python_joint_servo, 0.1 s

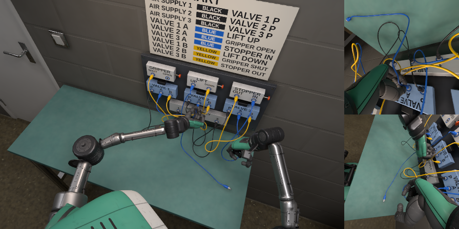R joints 105 52 -67 83 103 -101 -24, 525 -259 223, -24 -22 -95, 45 84 -30, 12, tips 17 28 107, 17 66 108, 6 43 74, -10 41 66, -21 39 59. L joints 102 21 -82 85 45 -53 -86, 719 -24 229, 100 0 0, 0 59 81, 0, tips 14 -40 124, 24 -55 126, 5 -48 124, -10 -40 59, -21 -40 54. Torso joints 181. Base. Camera 47 -154 1104, 56 21 -80, 34 -94 -1
right.servo_j([1.835, 0.915, -1.167, 1.443, 1.802, -1.766, -0.417])
right.gripper.move(0.012)
right.move_thumb(0.017, 0.028, 0.107)
right.move_index(0.017, 0.066, 0.108)
right.move_middle(0.006, 0.043, 0.074)
right.move_ring(-0.010, 0.041, 0.066)
right.move_little(-0.021, 0.039, 0.059)
left.servo_j([1.779, 0.375, -1.434, 1.475, 0.790, -0.921, -1.499])
left.gripper.move(0.000)
left.move_thumb(0.014, -0.040, 0.124)
left.move_index(0.024, -0.055, 0.126)
left.move_middle(0.005, -0.048, 0.124)
left.move_ring(-0.010, -0.040, 0.059)
left.move_little(-0.021, -0.040, 0.054)
torso.move(0.181)
base.move(0.000, 0.000, 0.000)

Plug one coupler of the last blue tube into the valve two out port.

right.servo_j([1.835, 0.913, -1.168, 1.439, 1.801, -1.766, -0.419])
right.move_thumb(0.017, 0.027, 0.106)
right.move_index(0.018, 0.066, 0.108)
right.move_middle(0.006, 0.044, 0.074)
right.move_little(-0.022, 0.040, 0.058)
left.servo_j([1.780, 0.367, -1.434, 1.454, 0.795, -0.911, -1.511])
left.move_thumb(0.016, -0.052, 0.119)
left.move_index(0.023, -0.048, 0.123)
left.move_middle(0.005, -0.044, 0.122)
left.move_ring(-0.010, -0.040, 0.058)
left.move_little(-0.021, -0.041, 0.052)
